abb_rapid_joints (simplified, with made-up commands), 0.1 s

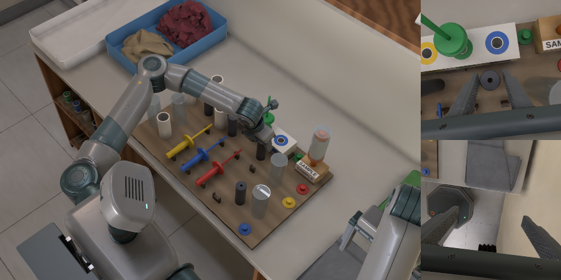R joints 5 133 22 93 -42 109 -162, 379 -469 477, 0 0 -100, 0 -100 0, 128. L joints 99 27 -96 102 -102 81 -104, 677 93 98, 34 0 -94, 1 -100 0, 48. Torso joints 588. Base. Camera -145 -535 1461, 41 45 -80, 74 -67 0
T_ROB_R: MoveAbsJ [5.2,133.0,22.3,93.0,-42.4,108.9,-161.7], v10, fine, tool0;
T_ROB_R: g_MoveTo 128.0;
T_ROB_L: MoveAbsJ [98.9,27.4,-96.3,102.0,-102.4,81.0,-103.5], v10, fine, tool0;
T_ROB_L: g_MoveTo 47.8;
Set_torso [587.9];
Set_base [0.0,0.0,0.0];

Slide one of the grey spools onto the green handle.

T_ROB_L: MoveAbsJ [98.9,27.3,-96.3,101.9,-102.3,81.0,-103.6], v10, fine, tool0;
T_ROB_L: g_MoveTo 30.5;
